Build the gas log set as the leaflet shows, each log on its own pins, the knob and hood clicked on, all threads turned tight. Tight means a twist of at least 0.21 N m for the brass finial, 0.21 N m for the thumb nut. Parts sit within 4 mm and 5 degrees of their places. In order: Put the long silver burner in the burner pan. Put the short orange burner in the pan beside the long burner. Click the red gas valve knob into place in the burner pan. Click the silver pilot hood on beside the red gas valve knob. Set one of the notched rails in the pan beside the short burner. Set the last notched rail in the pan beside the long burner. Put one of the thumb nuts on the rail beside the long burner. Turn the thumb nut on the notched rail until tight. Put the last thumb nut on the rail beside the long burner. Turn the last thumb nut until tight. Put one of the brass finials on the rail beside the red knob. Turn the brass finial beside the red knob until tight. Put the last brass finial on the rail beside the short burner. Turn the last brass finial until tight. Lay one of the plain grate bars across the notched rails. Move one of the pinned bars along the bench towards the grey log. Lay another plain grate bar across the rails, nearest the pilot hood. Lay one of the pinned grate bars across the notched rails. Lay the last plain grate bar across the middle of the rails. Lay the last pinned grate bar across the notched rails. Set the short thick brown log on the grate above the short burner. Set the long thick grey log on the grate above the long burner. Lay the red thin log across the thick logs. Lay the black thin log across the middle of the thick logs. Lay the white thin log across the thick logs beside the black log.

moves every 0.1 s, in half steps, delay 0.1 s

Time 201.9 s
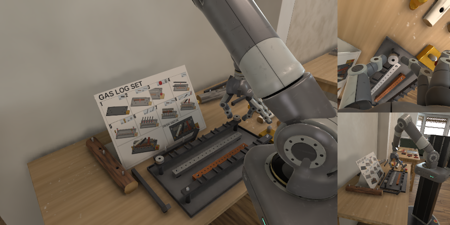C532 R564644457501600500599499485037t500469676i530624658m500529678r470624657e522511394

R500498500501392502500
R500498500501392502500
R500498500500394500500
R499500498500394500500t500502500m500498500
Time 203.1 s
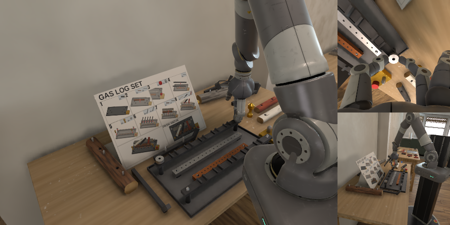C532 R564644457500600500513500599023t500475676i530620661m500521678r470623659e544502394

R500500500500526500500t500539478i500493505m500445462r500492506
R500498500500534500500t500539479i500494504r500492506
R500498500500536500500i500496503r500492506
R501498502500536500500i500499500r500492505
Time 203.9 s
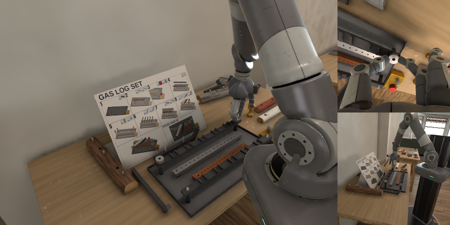C532 R564644457500600501560499580021t500476675i530603673m500520677r470604672e538503394

R501498502500536500500
R501498502500536500500
R501498502500536500500
R501498502500536500500
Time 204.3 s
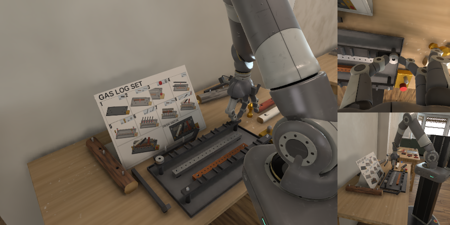C532 R564644457500600501580499560021t500477675i530603673m500520677r470598675e534505394

R501498502500536500500
R501498502500536500500
R501498502500536500500
R501498502500536500500
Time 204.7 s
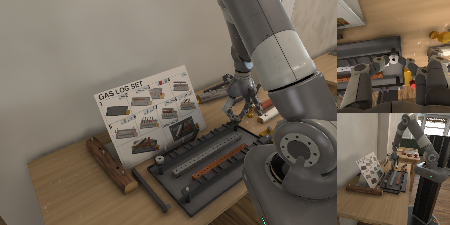C532 R564644457501600501593499536020t500477675i530603673m500520677r470598675e530507393

R503498501500536500500
R503498501500536500500
R503498501500536500500
R503498501500536500500
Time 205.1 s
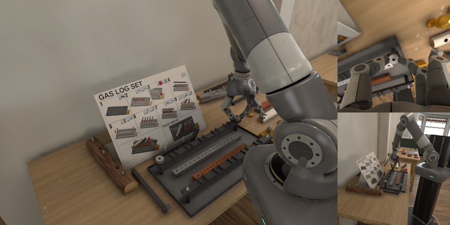C532 R564644457501600501600499509020t500477675i530603673m500520677r470598675e526509394

R503498501500536500500
R503498501500538500500
R503498501500538500500
R503498501500530500500
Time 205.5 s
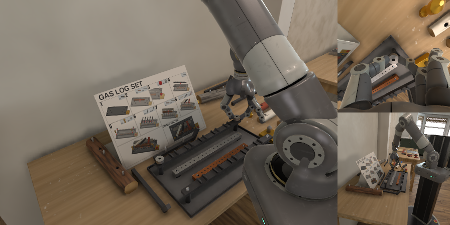C532 R564644457501600500598499481020t500477675i530603673m500520677r470598675e521511394

R502498499500520500500
R502498499500514500500e503498501
R502498499500512500500
R500500500500496500500e496504500
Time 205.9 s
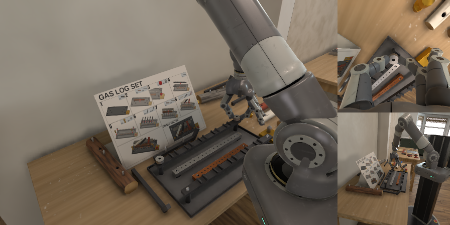C532 R564644457501600501595499470020t500477675i530603673m500520677r470598675e521512394

hold
hold
hold
hold
R500498500500516500500
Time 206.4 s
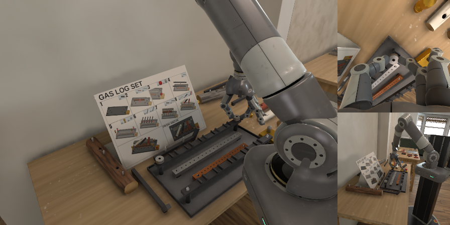C532 R564644457501600500597499474020t500477675i530603673m500520677r470598675e520512394

R500498500500532500500
R500498500500536500500
R500498500500532500500
R500498500500520500500
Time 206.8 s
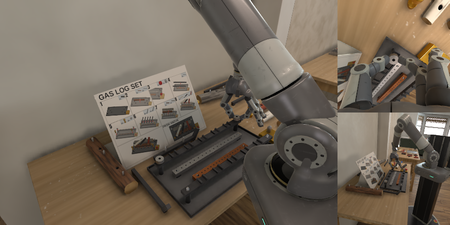C532 R564644457501600500589499455020t500477675i530603673m500520677r470598675e516515394

hold
R500498500501504502500
hold
R500498500500504500500
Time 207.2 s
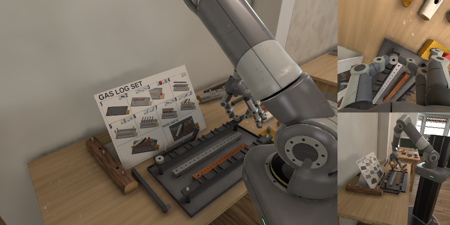C532 R564644457501600500587499450020t500477675i530603673m500521677r470598675e517515394

hold
R500498500500506500500
R500498500500520500500
R500498500500532500500
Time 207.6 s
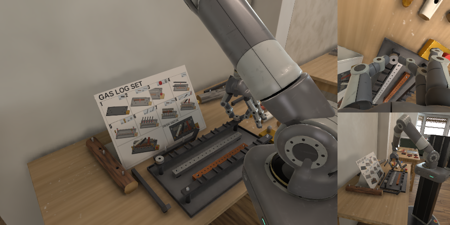C532 R564644457501600500585499448020t500477675i530603673m500521677r470598675e515516394

R500498500500524500500
hold
hold
Rt500529487i500504498m500456475
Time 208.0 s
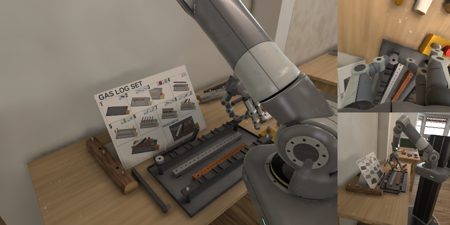C532 R564644457501600500579499439020t500477675i530603673m500521677r470598675e514517394

R499496498t500510496i500501499m500483494
Rt500499500i500501500m500501500
Rt500498500i500499501m500501500
R500498500500504500500t500497500i500497502m500502500
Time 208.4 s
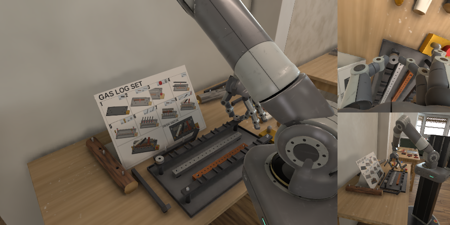C532 R564644457501600500578499438024t500475675i530605672m500523678r470598675e514517394

R502500499t500497500i500499501m500502500
Rt500496500i500502499m500504499r500503498
Ri500503498
Rt500499500i500508494m500501500r500510495
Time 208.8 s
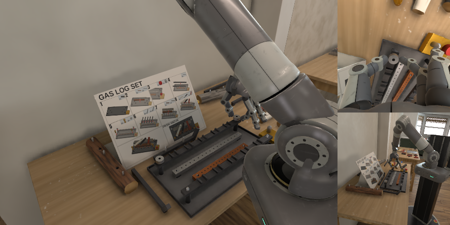C532 R564643457501600500578499437032t500471675i530605673m500527677r470600674e514517394

R499490503500494500500t500497500i500513490m500503500r500516490
R500474506500486500500t500497501i500515489m500503501r500515490
R504468514498470501500i500513490r500512490
R505470522498452501500i500508493r500511491
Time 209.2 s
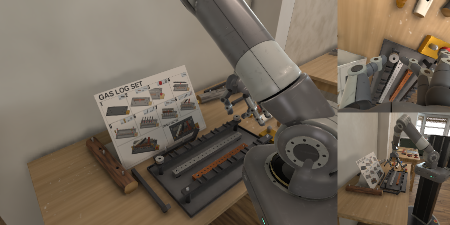C532 R564639459501600500585499447038t500469676i530620661m500529678r470613667e516514392

R507480532500434500500i500504496m500501500r500510492
R505490539500420500500t500499500i500505496
R507496543498410501500i500505496r500508493
R508500544498406501500i500505496r500504496
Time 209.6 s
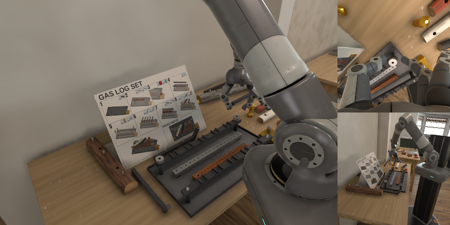C532 R566636467501600500600499504039t500468676i530623658m500530678r470623659e526510396

R509502544501404502500
R508500544501402502500
R508500544500404500500
R509502542500410500500
